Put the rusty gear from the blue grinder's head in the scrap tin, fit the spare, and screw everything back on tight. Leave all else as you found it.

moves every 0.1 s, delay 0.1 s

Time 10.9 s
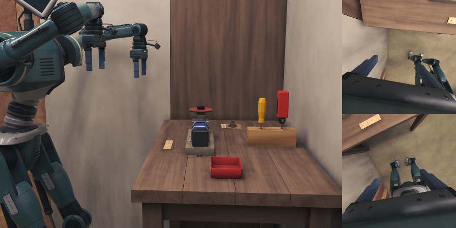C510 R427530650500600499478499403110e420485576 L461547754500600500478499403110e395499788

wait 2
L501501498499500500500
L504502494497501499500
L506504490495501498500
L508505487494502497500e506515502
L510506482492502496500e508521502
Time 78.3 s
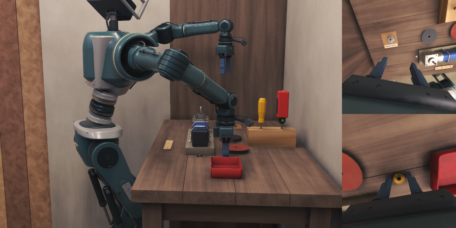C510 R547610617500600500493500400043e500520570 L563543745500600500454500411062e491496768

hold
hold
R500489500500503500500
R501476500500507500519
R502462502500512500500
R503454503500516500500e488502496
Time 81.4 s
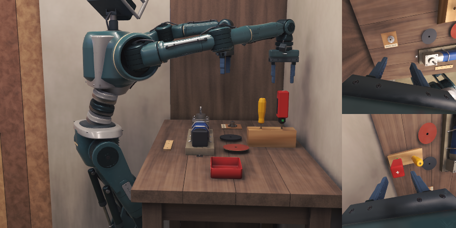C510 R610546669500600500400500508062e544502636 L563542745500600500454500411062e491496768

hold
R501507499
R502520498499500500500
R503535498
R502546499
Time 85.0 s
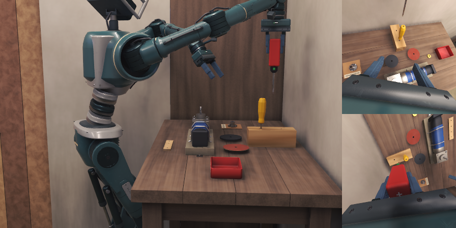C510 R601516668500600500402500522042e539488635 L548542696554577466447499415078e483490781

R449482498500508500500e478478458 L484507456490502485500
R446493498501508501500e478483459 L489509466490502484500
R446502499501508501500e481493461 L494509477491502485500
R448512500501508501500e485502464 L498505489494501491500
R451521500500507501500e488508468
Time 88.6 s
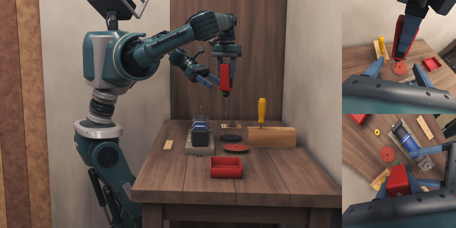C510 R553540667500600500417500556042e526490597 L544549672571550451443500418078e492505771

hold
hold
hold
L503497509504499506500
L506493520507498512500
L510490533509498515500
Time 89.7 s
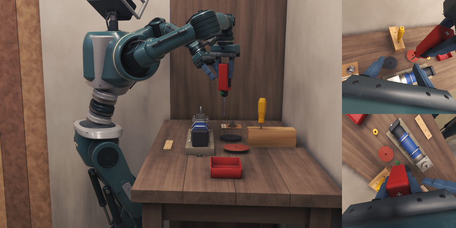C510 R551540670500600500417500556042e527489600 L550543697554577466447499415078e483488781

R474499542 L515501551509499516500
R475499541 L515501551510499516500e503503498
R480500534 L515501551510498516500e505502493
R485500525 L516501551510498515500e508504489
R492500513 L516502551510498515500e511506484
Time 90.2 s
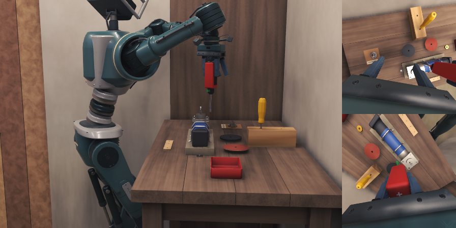C510 R540540690500600500418501557042e533482616 L558543724530594481451498413078e483491782

L516502550510498515500e514507477
L512501541510498515500e517508468
L508500531509498515500
L503500516506498509500
L501500506
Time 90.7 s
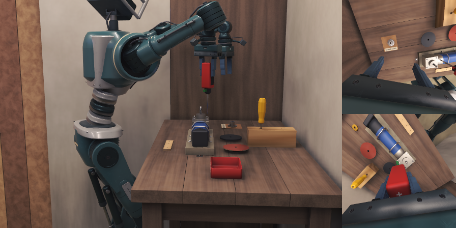C510 R538541694500600500418500557042e533482619 L565544747503600498454499411078e491495769

hold
hold
R500506500
R500513501
R500515501
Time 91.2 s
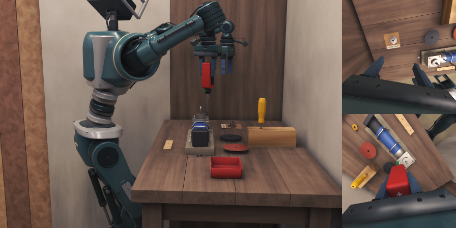C510 R538542694500600500418500557042e533482619 L565544748500600500455500411078e492496766

R500512500
R500510500
R499509500
R500510500
hold
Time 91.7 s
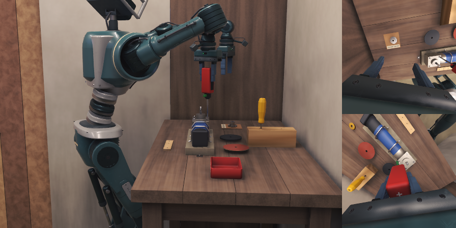C510 R537546694501600500418500557042e534484619 L565543748501600500455500411078e492496766

hold
hold
hold
hold
R500511500502499501500
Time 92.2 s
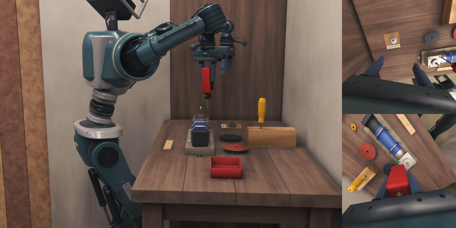C510 R538546694501600499418502557042e535483620 L565544748501600500455500411078e492496766

hold
hold
hold
R500511501
hold
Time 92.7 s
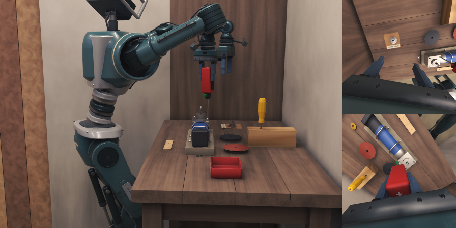C510 R538546694501600499418501557042e534483620 L565544748501600500455500411078e492496766

hold
hold
R500511501
hold
hold
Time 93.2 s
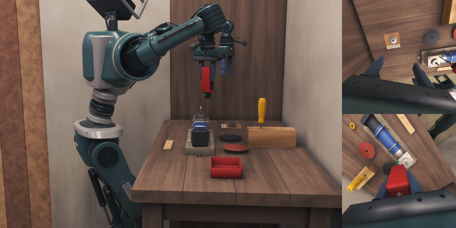C510 R537546694500600500418500557042e534484619 L564543748501600500455500411078e492496766

hold
hold
hold
hold
R500511499
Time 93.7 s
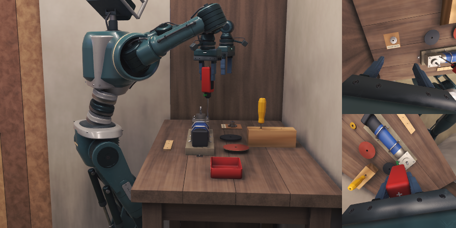C510 R538545694501600500418501557042e534483619 L565543748501600500455500411078e492496766

hold
hold
hold
R500511500
hold
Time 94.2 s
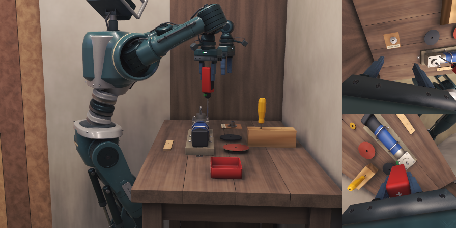C510 R537546694500600500418500557042e534484619 L565544748501600500455500411078e492496766

hold
hold
hold
R501507502
R501507503
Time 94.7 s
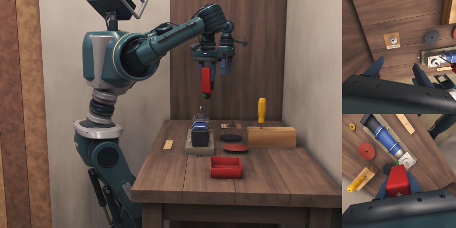C510 R537546694500600499418500558042e535484619 L565543748501600500455500411078e492496766

hold
hold
hold
hold
hold
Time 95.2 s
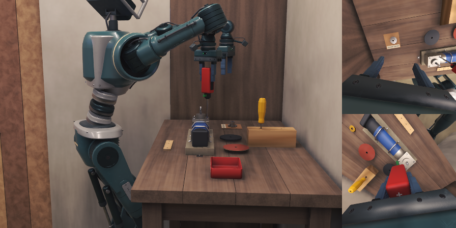C510 R537546694500600499420501560042e535484620 L565543748501600500455500411078e492496766

hold
hold
hold
hold
hold
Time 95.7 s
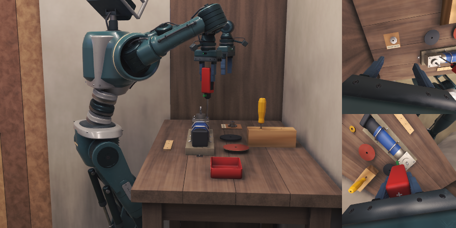C510 R538546694500600499420501560042e535483620 L565543748501600500455500411078e492496766

hold
hold
hold
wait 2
R501496501
R500488501
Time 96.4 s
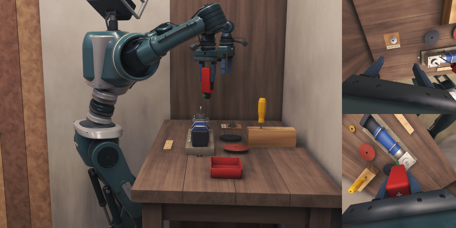C510 R538546694500600499420501560042e535483620 L565543748501600500455500411078e492496766

R499489499 L500500500
R498493498e497497494
R498497498e498498496
R499505498e500501498
R501510500
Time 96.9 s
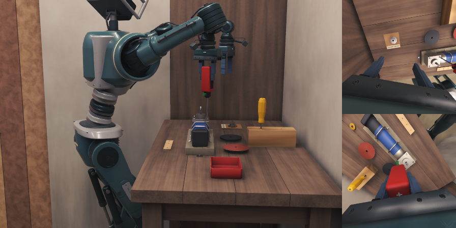C510 R537545693500600501418500557042e534483619 L565543748501600500455500411078e492496766

R500509500
R500509500
hold
hold
hold
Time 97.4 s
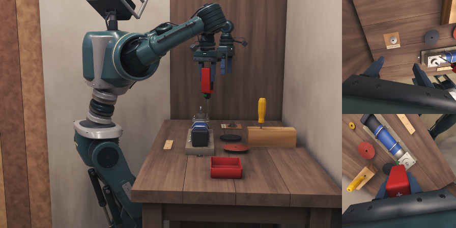C510 R537546694501600500417500556042e534483619 L564543748501600500455500411078e492496766

hold
hold
hold
hold
hold
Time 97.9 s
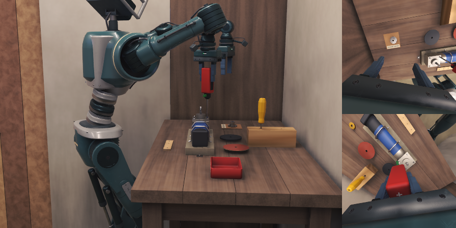C510 R537546694501600500417500556042e534484619 L565544748501600500455500411078e492496766

hold
hold
hold
hold
R500508500
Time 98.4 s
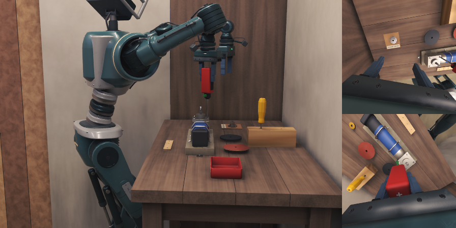C510 R537546694501600500417500556042e534484619 L565543748501600500455500411078e492496766

hold
hold
hold
hold
hold
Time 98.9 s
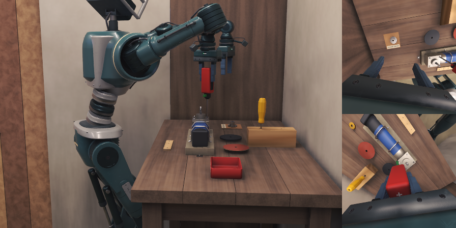C510 R537546694501600500417500556042e534483619 L565543748501600500455500411078e492496766

R500507499
hold
hold
hold
hold
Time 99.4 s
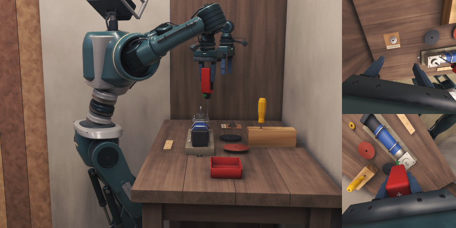C510 R537546693501600501417500556042e534484619 L565544748501600500455500411078e492496766

R500505500
R500497501
R501488503
R504484514
R506487525
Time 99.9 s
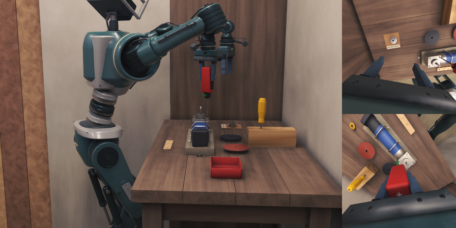C510 R538545694500600500417500557042e534483619 L565544748500600500455500411078e492496766

R504497531
R500503530
R498507520
R499509510
R500510503
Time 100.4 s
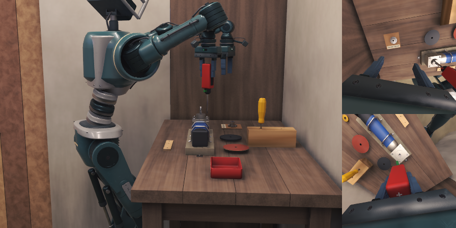C510 R539543707500600500418500557042e536481632 L565544749500600500455500411078e492496766

R500510500e501501501
R500509500e501501500
R500508500e501501501
R500508501
hold
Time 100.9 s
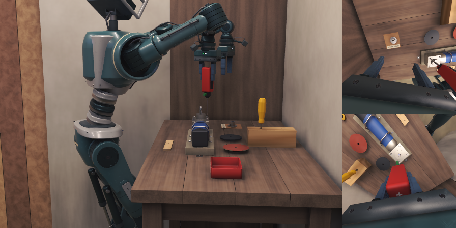C510 R539547708500600500418501557042e537482634 L565543748501600500455500411078e492496766

hold
hold
hold
hold
hold
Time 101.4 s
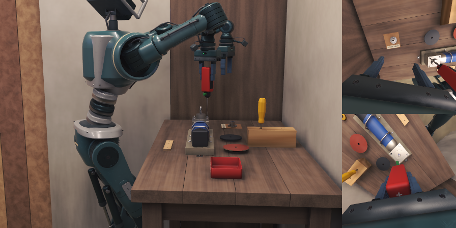C510 R538547708501600499418501557042e537482634 L565544748501600500455500411078e492496767

hold
hold
hold
R501509500
R501509500
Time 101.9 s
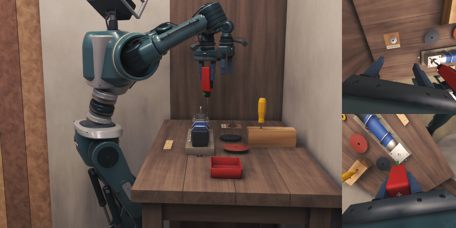C510 R538547708501600499418501557042e536482634 L565543748501600500455500411078e492496767

hold
R501509500
hold
R501509500
hold
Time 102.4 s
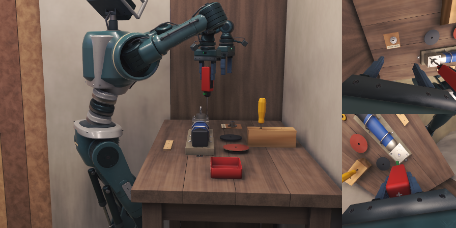C510 R539546708500600499418501557042e536481634 L565543748501600500455500411078e492496767

hold
R501509500
hold
hold
R500508500
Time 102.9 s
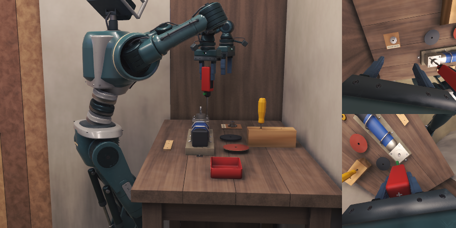C510 R539546708500600500418501557042e536482634 L565544748501600500455500411078e492496767

hold
hold
hold
hold
hold
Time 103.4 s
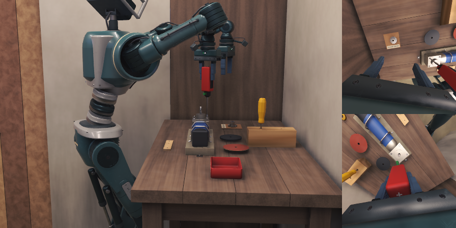C510 R539546708501600500418501557042e536482634 L565543748501600500455500411078e492496767

hold
hold
hold
hold
hold
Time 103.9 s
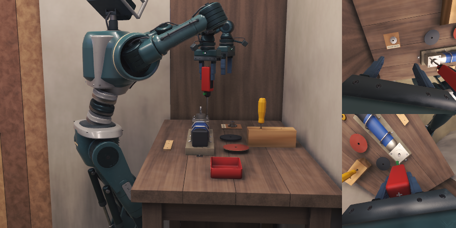C510 R538546708501600500418501557042e536481634 L565543748501600500455500411078e492496767

hold
hold
hold
R500498500
R498489501
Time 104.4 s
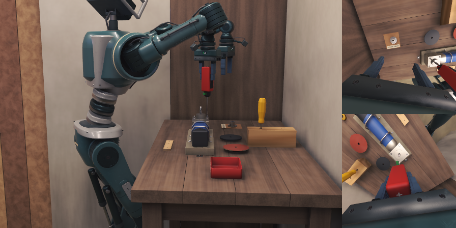C510 R538546708501600500418501557042e536481634 L565543748501600500455500411078e492496767

R487484503
R475486505
R469495503
R471503500
R480508499
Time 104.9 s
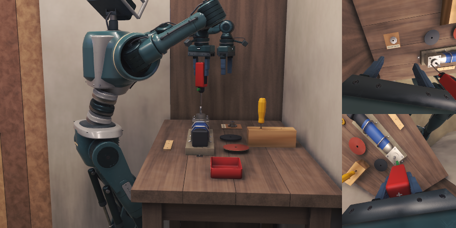C510 R530542709500600500418500557042e535478635 L565543748501600500455500411078e492496766

R490509499
R497510500
R500509500
R500509500
R500508500
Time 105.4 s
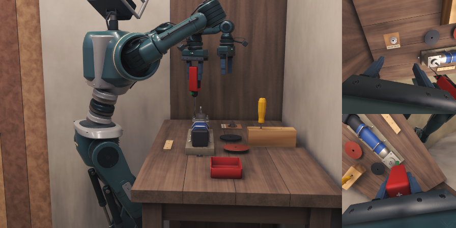C510 R525546709500600500418500557042e535479635 L565544748500600500455500411078e492496766

R500508500
hold
hold
hold
hold
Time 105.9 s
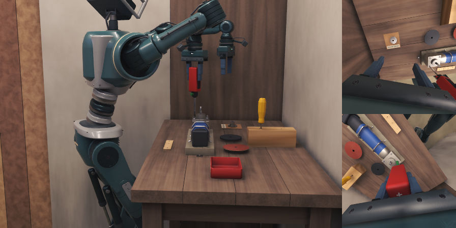C510 R525547709501600500418501557042e535479636 L565544748501600500455500411078e492496767

hold
hold
hold
hold
hold
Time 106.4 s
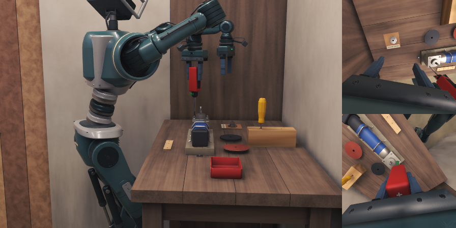C510 R525547709501600500418501557042e535479636 L565544748501600500455500411078e492496767

hold
R501509500
hold
R501509500
hold
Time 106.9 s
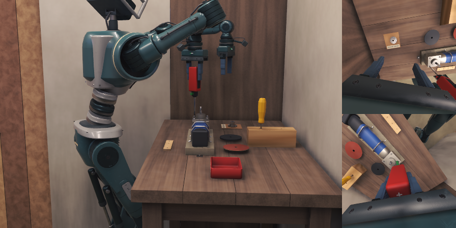C510 R525546709501600500418501557042e535479636 L565543748501600500455500411078e492496767

R501509500
hold
R501509500
hold
hold
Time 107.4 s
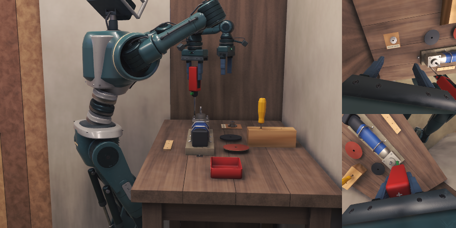C510 R525546709501600500418501557042e535479636 L565543748501600500455500411078e492496767

hold
hold
hold
hold
R500499499e498497497
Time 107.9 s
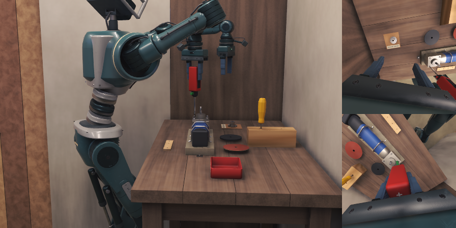C510 R525546709501600500418501557042e535479636 L565543748501600500455500411078e492496767

R499489497e496494494
R497485487e495494484
R495487476e494496475
R496495469
R500502470
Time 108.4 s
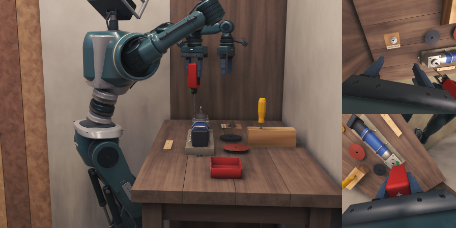C510 R524542704500600500418500557042e533477630 L565544749501600500455500411078e492496766

R502508480
R501510491
R500510498
R500509500
R500509500
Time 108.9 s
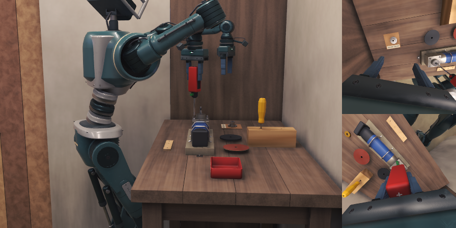C510 R524546695500600500418500557042e533480621 L565544748500600500455500411078e492496766

R500508500
hold
R501508500
hold
hold
